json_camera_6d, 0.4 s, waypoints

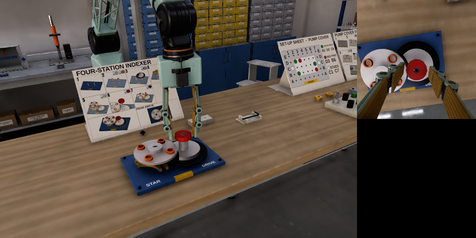R 14 37 813, 6 90 44, 99 -12 11, 68. Camera 494, -6 -90 -43
{"arm": {"position": [0.014, 0.037, 0.813], "rotation": [-0.149, -0.424, 0.893, 0.987, -0.119, 0.108], "gripper": 0.068}}

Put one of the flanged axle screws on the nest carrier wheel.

{"arm": {"position": [-0.002, 0.003, 0.813], "rotation": [-0.149, -0.430, 0.890, 0.987, -0.121, 0.107], "gripper": 0.038}}
